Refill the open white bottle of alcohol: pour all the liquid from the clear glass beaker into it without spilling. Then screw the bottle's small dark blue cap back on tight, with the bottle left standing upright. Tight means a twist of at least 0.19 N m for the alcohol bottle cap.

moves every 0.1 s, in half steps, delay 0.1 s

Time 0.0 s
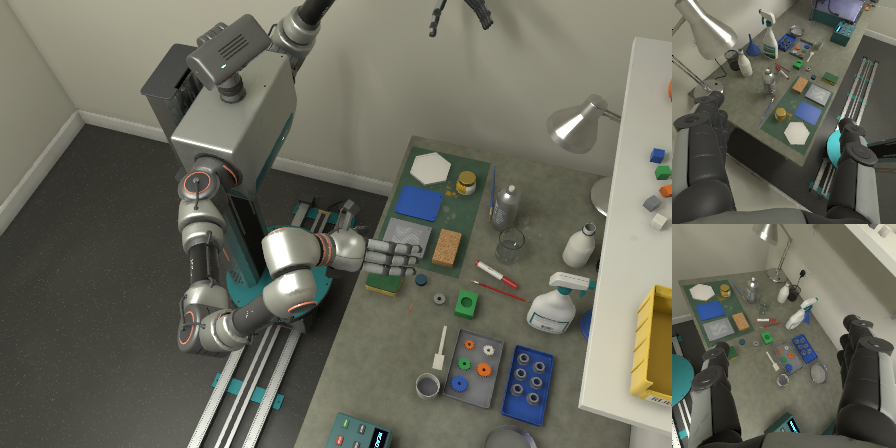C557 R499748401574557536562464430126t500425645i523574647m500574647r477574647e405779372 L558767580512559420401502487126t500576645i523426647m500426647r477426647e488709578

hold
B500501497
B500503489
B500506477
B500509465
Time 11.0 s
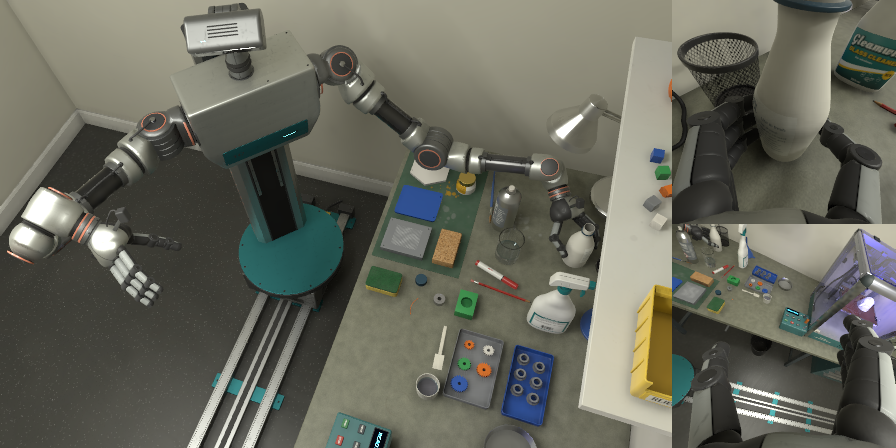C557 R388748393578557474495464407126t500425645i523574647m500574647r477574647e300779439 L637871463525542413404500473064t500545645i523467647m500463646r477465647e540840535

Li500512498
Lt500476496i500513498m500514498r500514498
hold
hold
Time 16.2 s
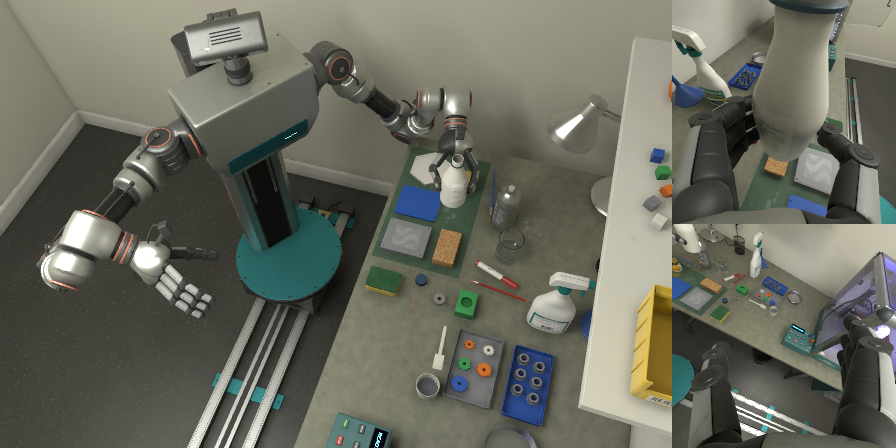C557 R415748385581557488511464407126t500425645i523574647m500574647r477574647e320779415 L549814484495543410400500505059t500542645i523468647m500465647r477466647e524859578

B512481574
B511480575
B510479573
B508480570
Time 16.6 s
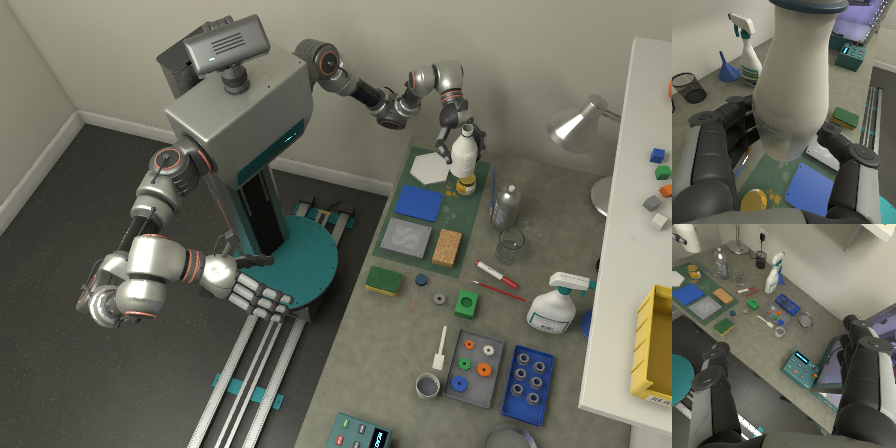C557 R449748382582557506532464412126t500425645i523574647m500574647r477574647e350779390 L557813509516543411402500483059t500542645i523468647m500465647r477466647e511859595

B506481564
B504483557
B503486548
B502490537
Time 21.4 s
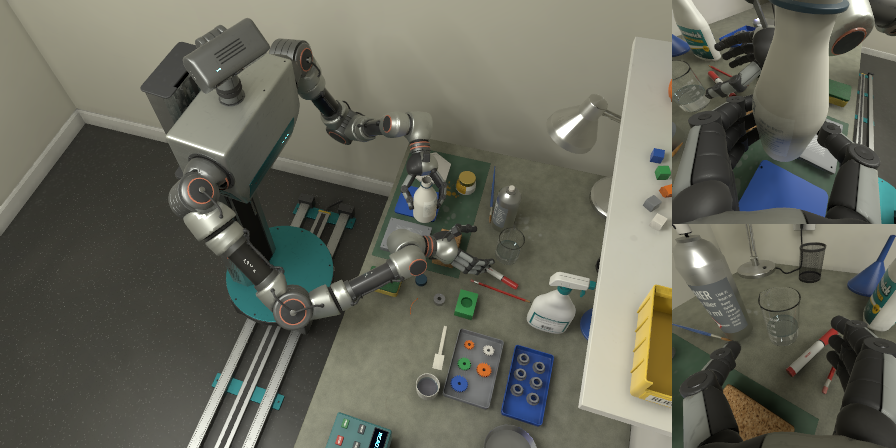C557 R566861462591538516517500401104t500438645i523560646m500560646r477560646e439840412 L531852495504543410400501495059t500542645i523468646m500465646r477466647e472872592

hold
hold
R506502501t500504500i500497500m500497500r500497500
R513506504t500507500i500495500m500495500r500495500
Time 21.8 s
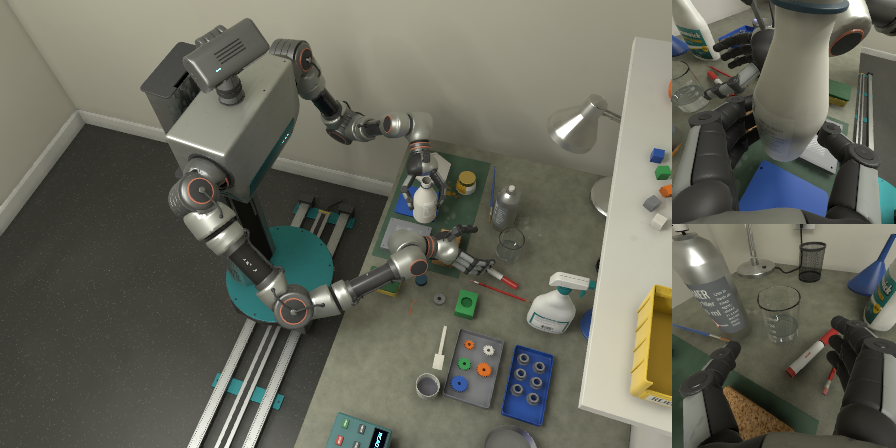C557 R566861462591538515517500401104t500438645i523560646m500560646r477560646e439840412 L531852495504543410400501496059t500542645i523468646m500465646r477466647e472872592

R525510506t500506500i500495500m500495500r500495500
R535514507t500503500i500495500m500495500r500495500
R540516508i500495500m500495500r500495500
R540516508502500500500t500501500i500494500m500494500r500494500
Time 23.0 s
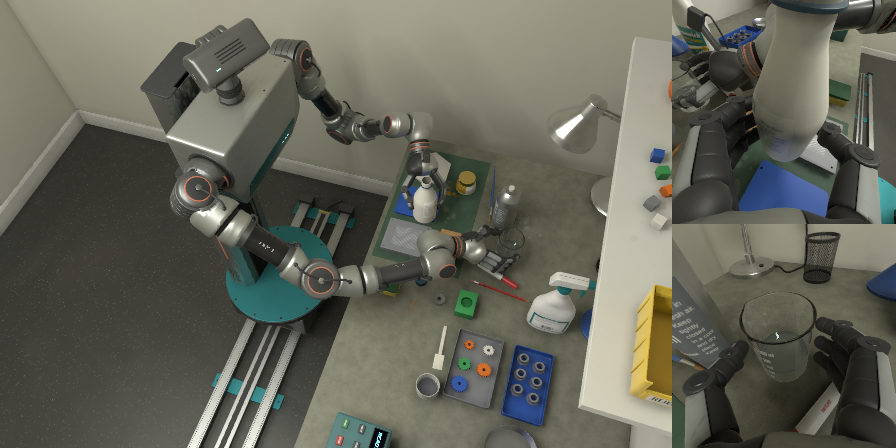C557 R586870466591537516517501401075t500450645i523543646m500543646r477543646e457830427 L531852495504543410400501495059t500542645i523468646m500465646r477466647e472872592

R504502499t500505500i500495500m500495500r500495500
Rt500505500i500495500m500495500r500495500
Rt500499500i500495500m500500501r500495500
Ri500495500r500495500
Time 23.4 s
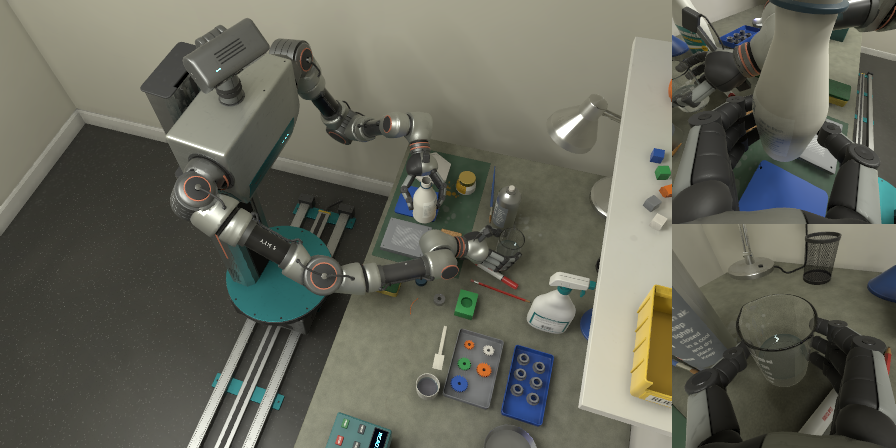C557 R588870466591537516517501401067t500454645i523537646m500539646r477537646e458829428 L531852495504543410400501496059t500542645i523468646m500465646r477466647e472872592

Rt500505500i500499500m500497500r500499500
Rt500516499i500496500m500493499r500496500
Rt500525497i500492499m500489498r500492499
Rt500525496i500490498m500489498r500490498
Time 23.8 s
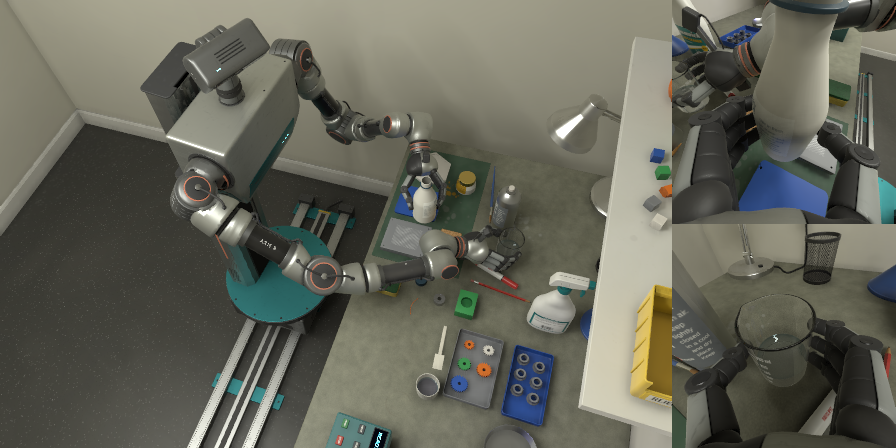C557 R588870466591537516517501401066t500454645i523536647m500538647r477536647e458829428 L531852495504543410400501496059t500542645i523468646m500465646r477466647e472872592

Rt500524496i500487498m500486498r500488498
Rr500487498
hold
hold
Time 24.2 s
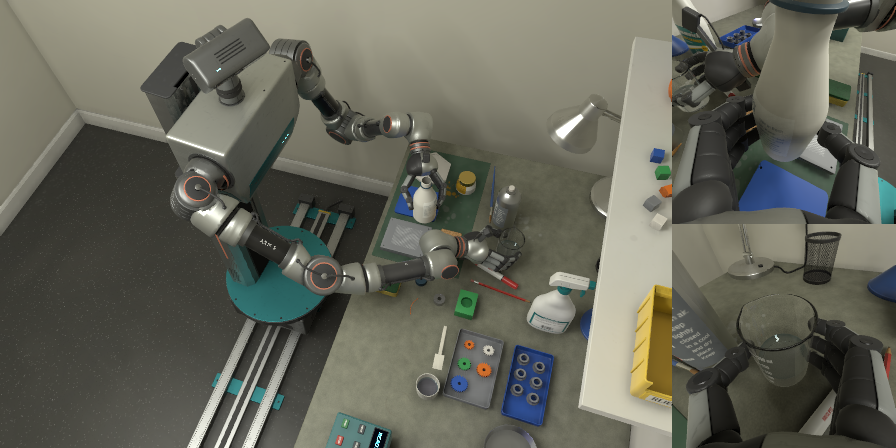C557 R588870466591537516517501401064t500456645i523536647m500538647r477536647e458829428 L531852495504543410400501496059t500542645i523468646m500465646r477466647e472872592

R500494500
R498486500
R494474501
R490464500498498500500
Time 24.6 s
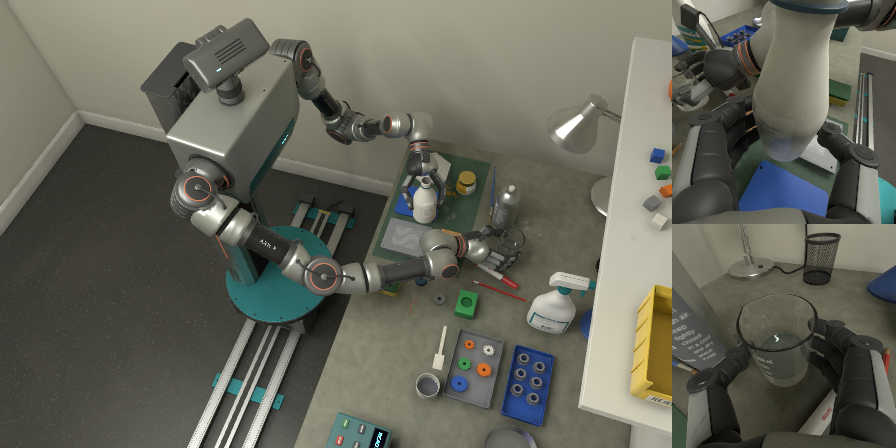C557 R587869466591537516517501401064t500456645i523536647m500537647r477535647e458829428 L531852495504543410400501496059t500542645i523468646m500465646r477466647e472872592

R482452501492496501500
R471448498486496502500
R459448498480496503500
R449450500478494503500
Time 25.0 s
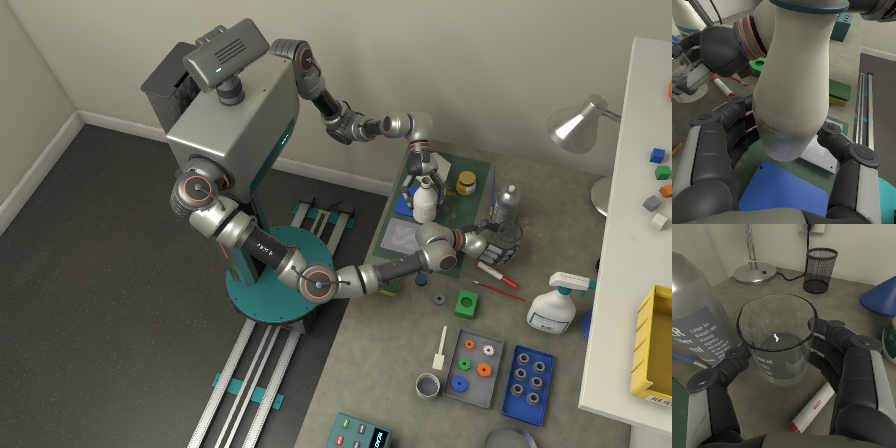C557 R583860466591539515519495402064t500456645i523536647m500537647r477535647e455828422 L531852495504543410400501496059t500542645i523468646m500465646r477466647e472872592

R445452500478492503500
R445456500478492503500
R443458501477492506500
R443456501477494506500
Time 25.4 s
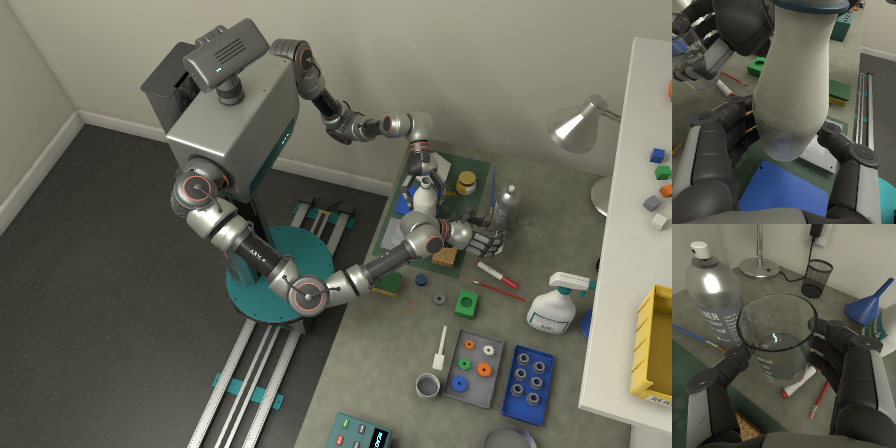C557 R572850466589544513524479405064t500456645i523536647m500537647r477535647e450825412 L531852495504543410400501496059t500542645i523468646m500465646r477466647e472872592

R444454503479494505500
R444456505479492505500
R444458503477492506500
R444456503476492504500
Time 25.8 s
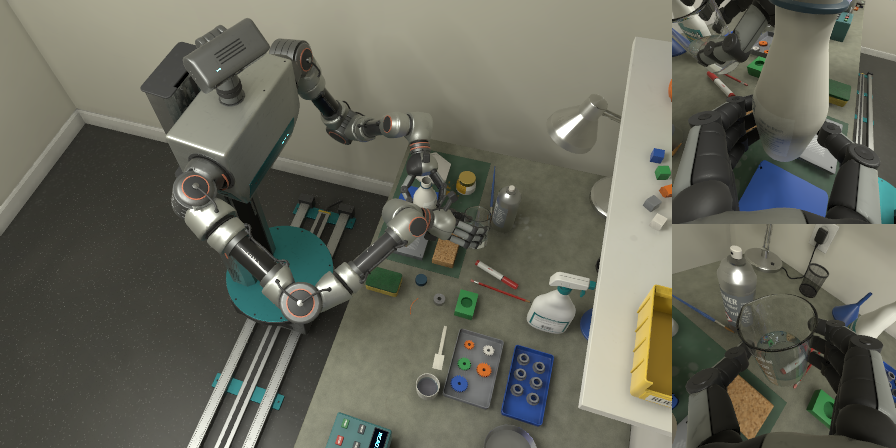C557 R559840466587549509529464411064t500456645i523535647m500537647r477535647e447818404 L531852495504543410400501496059t500542645i523468646m500465646r477466647e471872592

R444456505478492503500
R444456505479494505500
R444456505477494506500
R444456505477494506500
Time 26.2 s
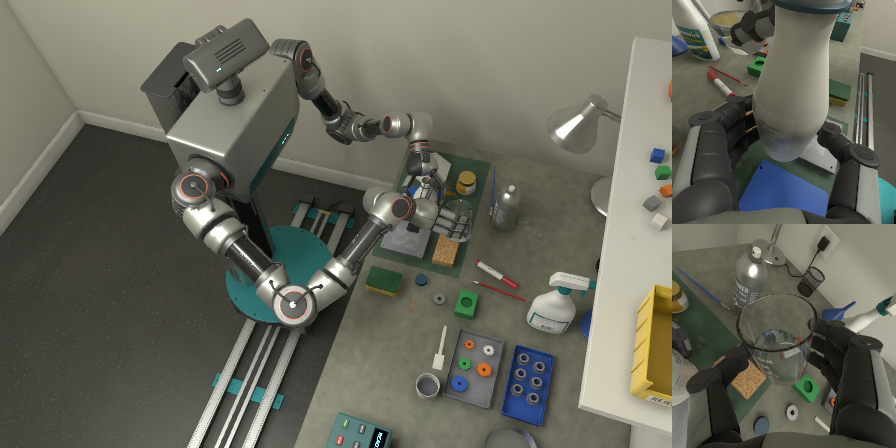C557 R547831467585552505535451420064t500456645i523535647m500537647r477535647e446810399 L531852495504543410400501496059t500542645i523468646m500465646r477466647e471872592

R444456507477494506500
R447458508479492505500
R453462511483494505500
R460468516485496504500
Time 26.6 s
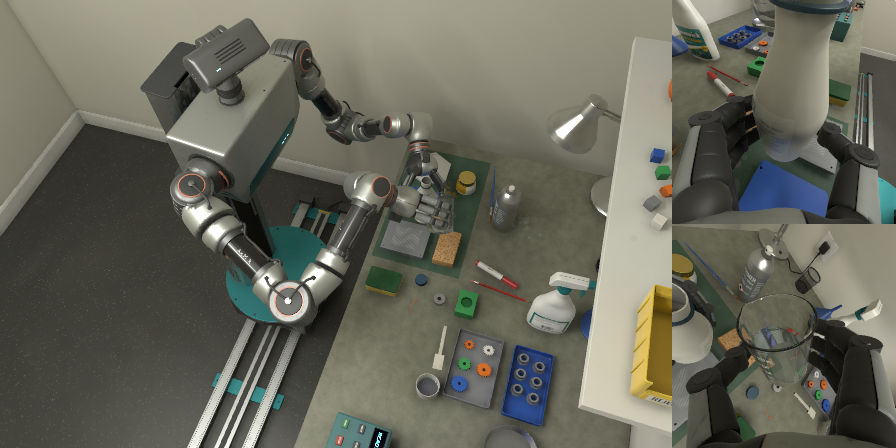C557 R534821468583555500540439432064t500456645i523535647m500537647r477535647e446801396 L531852495504543410400501496059t500542645i523468646m500465646r477466647e472872592

R473476522
R484482527
R493490521
R498494514
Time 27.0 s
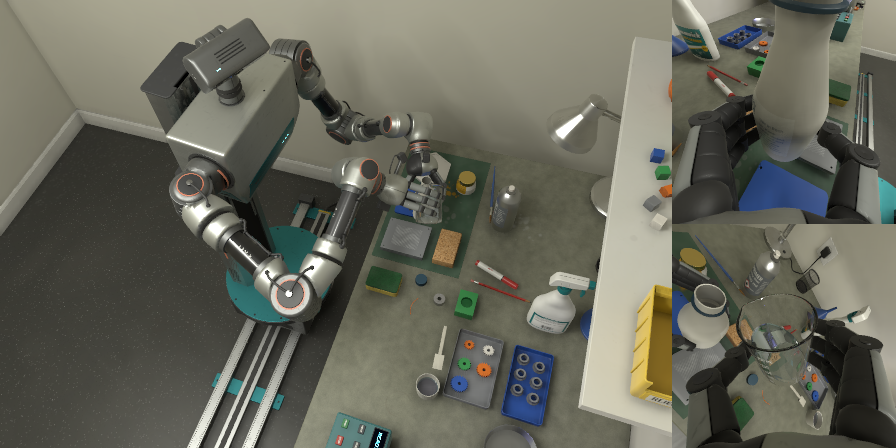C557 R528816472582557497543435437064t500456645i523535647m500537647r477535647e448795397 L531852495504543410400501496059t500542645i523468646m500465646r477466647e472872592

hold
hold
hold
hold
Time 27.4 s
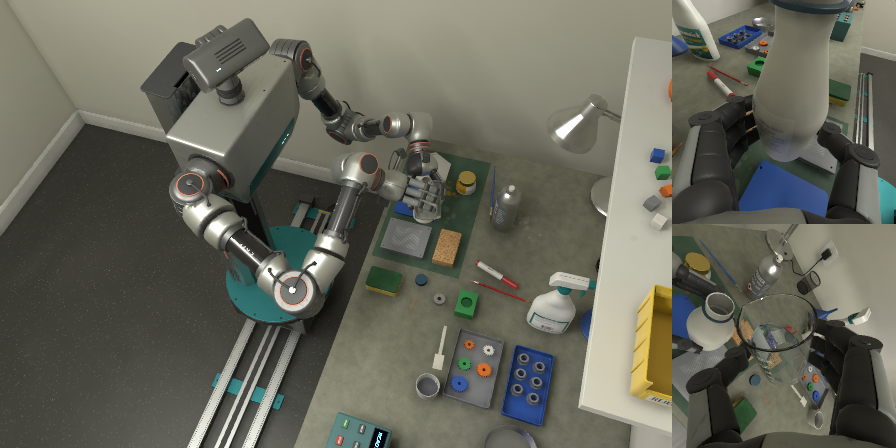C557 R528815474582557497543436437064t500456645i523535647m500537647r477535647e450795399 L531852495504543410400501496059t500542645i523468646m500465646r477466647e472872592

hold
hold
hold
hold
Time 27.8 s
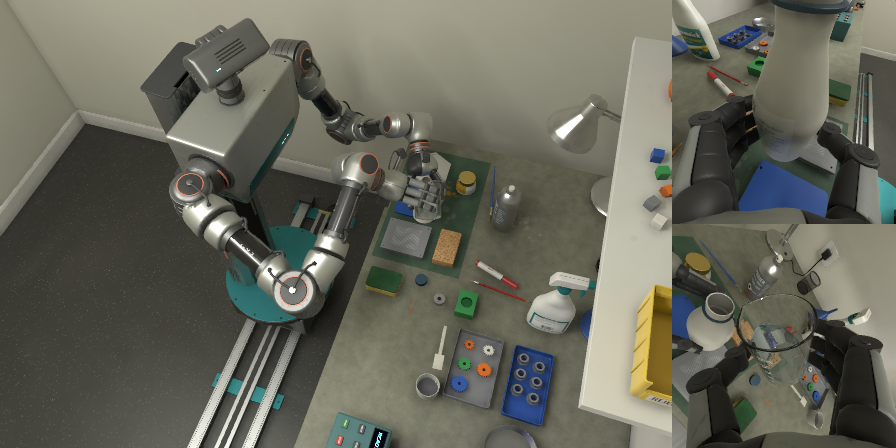C557 R528815474582557497543436437064t500456645i523535647m500537647r477535647e450795399 L531852495504543410400501496059t500542645i523468646m500465646r477466647e472872592

hold
R496498501496500503500
R494500501495500507500
R497502507491500506500
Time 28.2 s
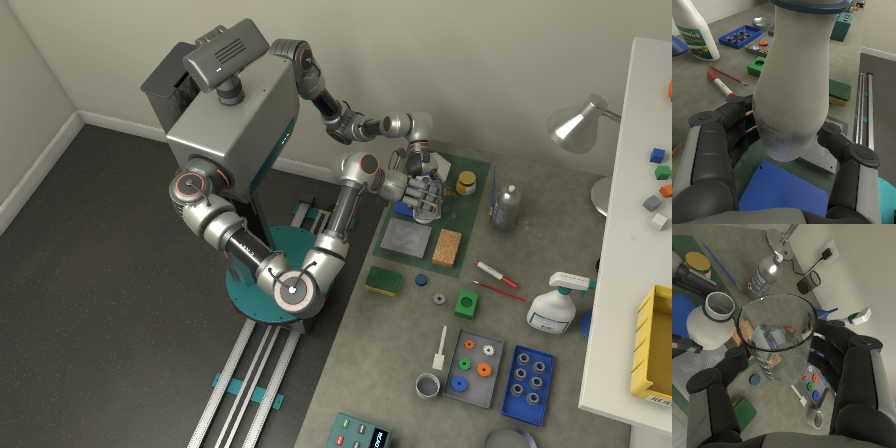C557 R528815474582558497543435437064t500456645i523535647m500537647r477535647e450794399 L531852495504543410400501496059t500542645i523468646m500465646r477466647e472872592

R500504510484500502500
R500504514482500501500
R501504516482500501500
R500502514482502501500
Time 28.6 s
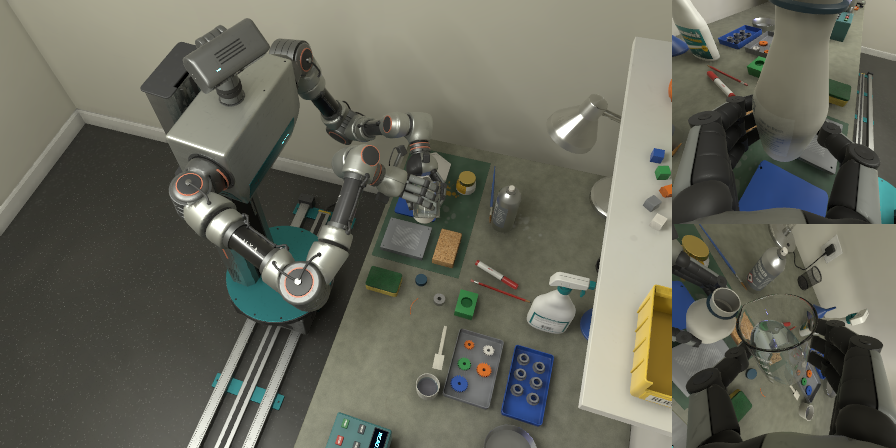C557 R527816476580559491545431444064t500456645i523535647m500537647r477535647e454791403 L531852495504543410400501496059t500542645i523468646m500465646r477466647e472872592

R498500512482502501500
R499498508486500500500
R501498506490500502500
R499496504492500501500
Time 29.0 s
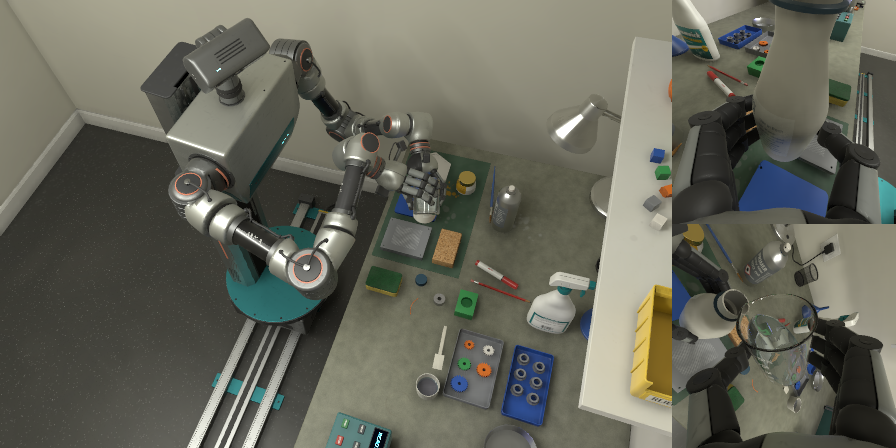C557 R527816478580558483545424453064t500456645i523535647m500537647r477535647e458788408 L531852495504543410400501496059t500542645i523468646m500465646r477466647e472872592

R498496502494500501500
R500496500496500501500
R500498500496500501500
R498498500496500499500
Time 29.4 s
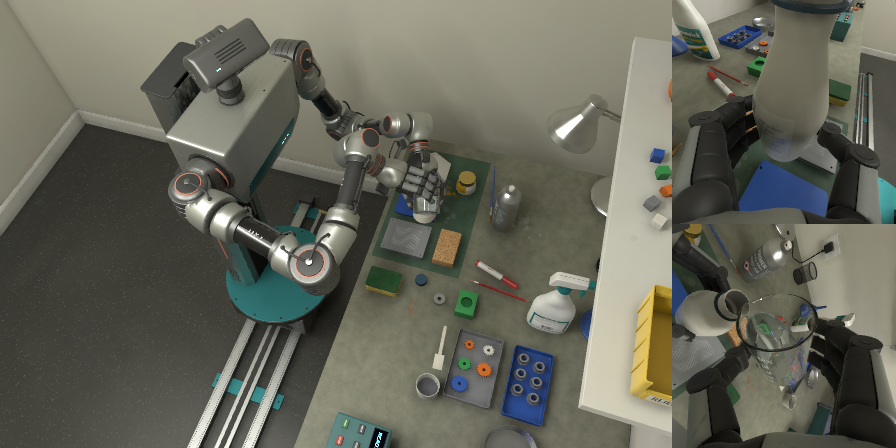C557 R528816479579558480546423457064t500456645i523535647m500537647r477535647e459786409 L531852495504543410400501496059t500542645i523468646m500465646r477466647e472872592

R498496502496500499500
R498496502496500501500
R500498502496500501500
R500498502496500501500
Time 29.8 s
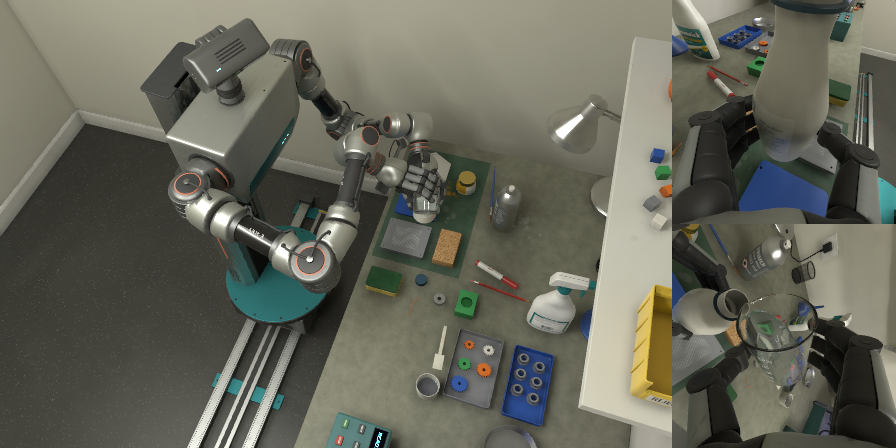C557 R527815479579557478546421459064t500456645i523535647m500537647r477535647e460785410 L531852495504543410400501496059t500542645i523468646m500465646r477466647e472872592

R498496502496500501500
R498496500494500501500
R500496500
R500496502496500499500
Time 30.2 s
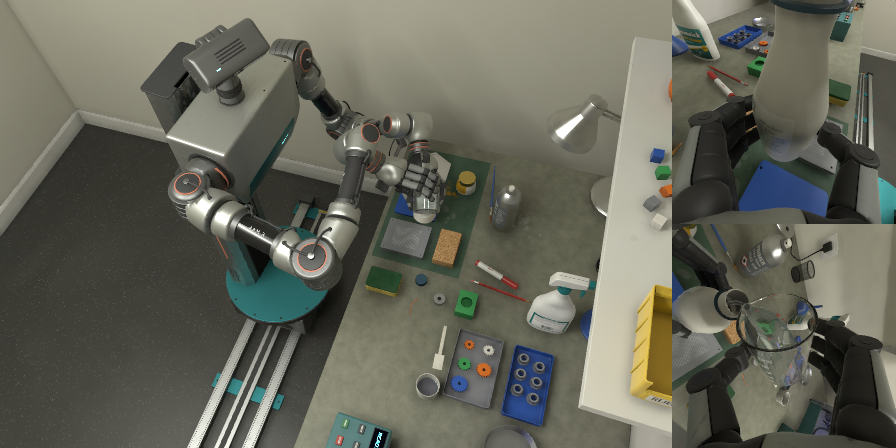C557 R527815479579557476546420462064t500456645i523535647m500537647r477535647e461784412 L531852495504543410400501496059t500542645i523468646m500465646r477466647e472872592

R500498502496500499500e503484506
R498498502496500501500e503472508
R498496502496500501500e503474508
R498496500496500501500e503486508
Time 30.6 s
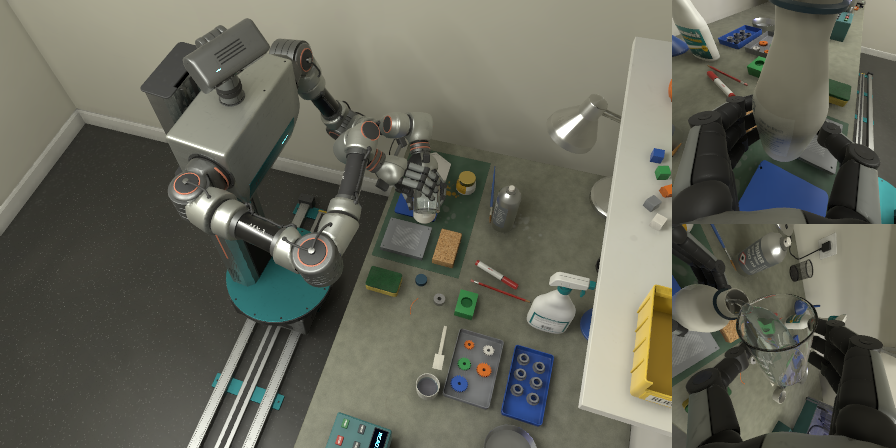C557 R528815479579556475546419464064t500456645i523535647m500537647r477535647e462780413 L531852495504543410400501496059t500542645i523468646m500465646r477466647e472872592

R500496500494500501500e503490506
Re503490508
R498498502496500501500
R498498502496500501500
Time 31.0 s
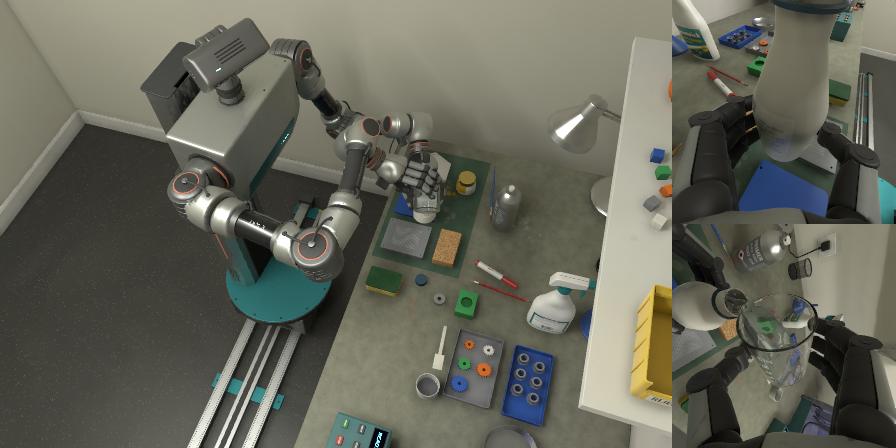C557 R528814479579555473546418467064t500456645i523535647m500537647r477535647e462778414 L531852495504543410400501496059t500542645i523468646m500465646r477466647e471872592

R498496502496500499500
R498496502496500499500
R500498502496500501500e501480504
R500498502494500501500e501472508
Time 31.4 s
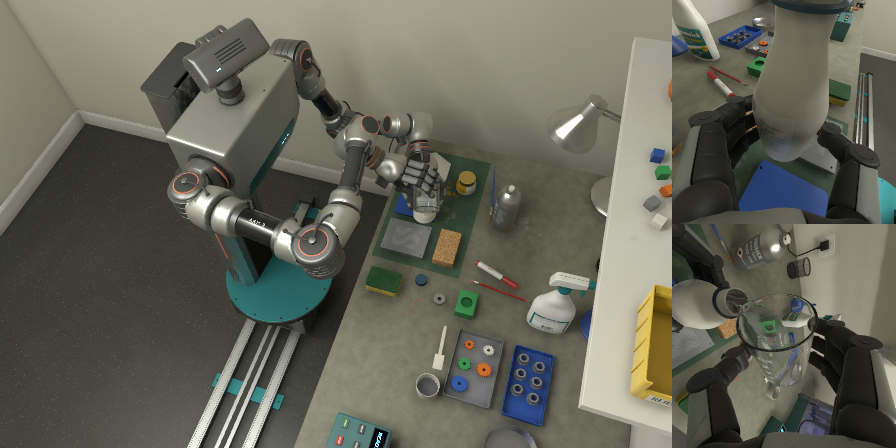C557 R527813480579554471546417470064t500456645i523535647m500537647r477535647e463776415 L531852495504543410400501496059t500542645i523468646m500465646r477466647e472872592

R498496502e501476508
R498496500496500501500e501484506
R500498500496500501500
R500498500496500501500
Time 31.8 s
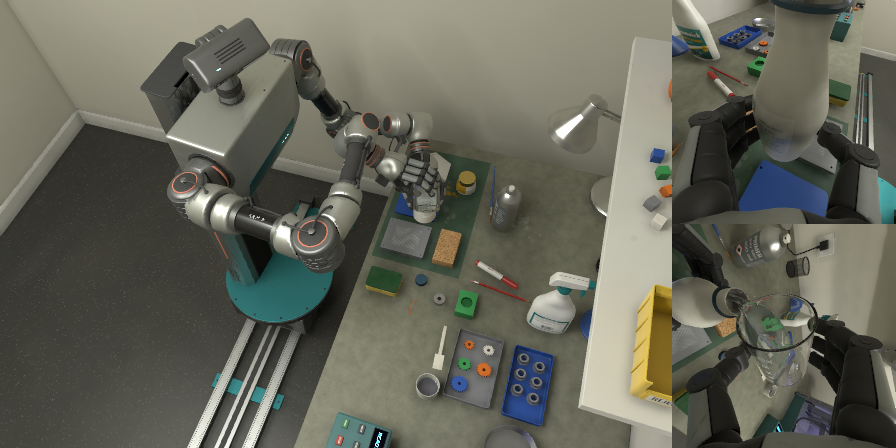C557 R527813480579554469547416473064t500456645i523535647m500537647r477535647e463771417 L531852495504543410400501496059t500542645i523468646m500465646r477466647e471872592

R500496502496500501500
R498496502494500501500
R498498502
R500498502496500499500e501486506
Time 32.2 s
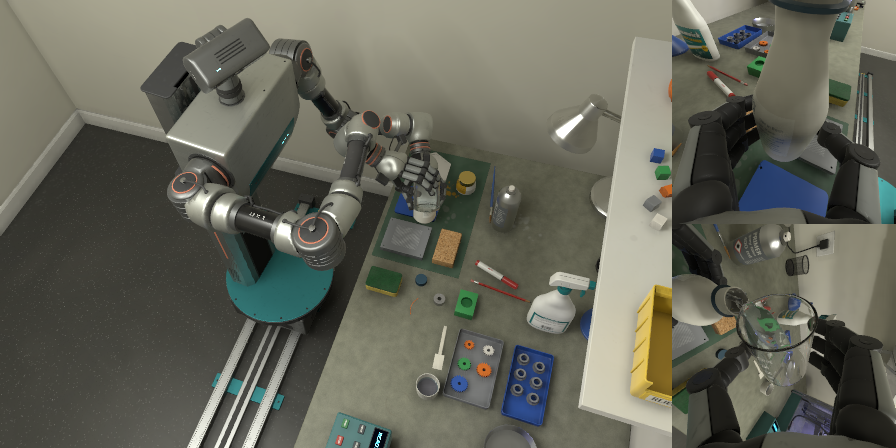C557 R527813480578553467547415476064t500456645i523535647m500537647r477535647e464770418 L531852495504543410400501496059t500542645i523468646m500465646r477466647e471872592

R500498502496500499500e502480512
R498496502496500501500e499474508
R498496502496500501500e500476510
R498498502496500501500
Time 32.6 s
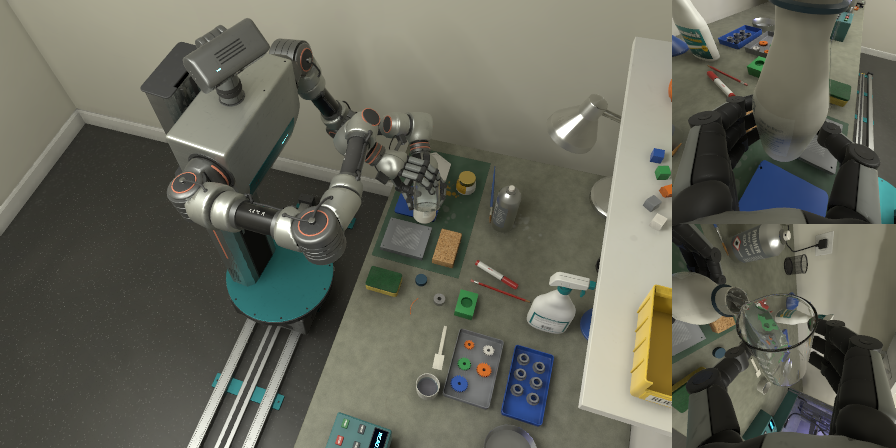C557 R528812480579552466547414478064t500456645i523535647m500537647r477535647e464766420 L531852495504543410400501496059t500542645i523468646m500465646r477466647e471872592

R500498502496500501500
R500498500
R500498500498500500500
hold
